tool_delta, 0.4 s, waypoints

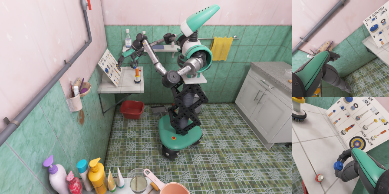R -128 791 1693, 0 100 0, -86 0 -51, 28, tips 15 27 124, 24 70 125, 6 70 125, -10 41 57, -22 41 51. L -128 464 1034, 0 100 0, 100 0 2, 96, tips 15 12 123, 21 -106 124, 4 -106 125, -13 -107 122, -28 -104 102. Base. Camera 1660, 0 59 81, 100 -1 0

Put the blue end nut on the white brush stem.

R559524459500501424485t502517496i499490498m500492497r500501499l501500500 L500500500 B500500500
